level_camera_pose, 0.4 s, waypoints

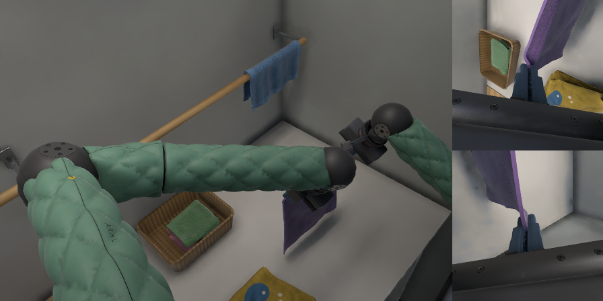R 248 783 753, -35 86 38, -58 -52 63, 3. L 84 758 600, -35 86 38, 58 52 -63, 3. Base. Camera 1037, -7 70 71, 100 10 0
R562696438465586538442448563003 L521690400465586538558552437003 B500500500

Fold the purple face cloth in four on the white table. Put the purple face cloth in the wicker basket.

R562704441463585538442447562000 L520694402467588535560548436003
